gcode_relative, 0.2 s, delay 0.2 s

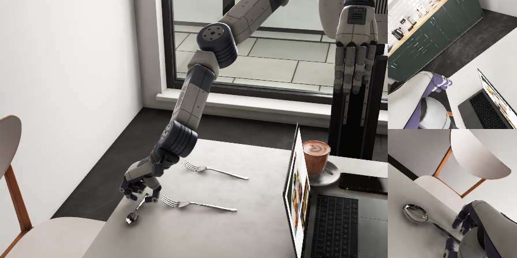R 644 -509 1, 0 0 -100, 0 -100 0, 9, tips 18 29 106, 18 64 108, 6 43 74, -10 40 66, -21 39 60. L 623 -46 394, 0 0 -100, -100 0 0, 96, tips 15 12 123, 21 -106 124, 4 -106 125, -13 -107 122, -28 -104 102. Camera 1664 -33 843, -83 -27 -49, -29 96 -3

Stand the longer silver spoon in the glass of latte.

T1 G91 G1 X0.1 Y0.1 Z-0.7 A0.0 B0.0 C0.0 S9.4
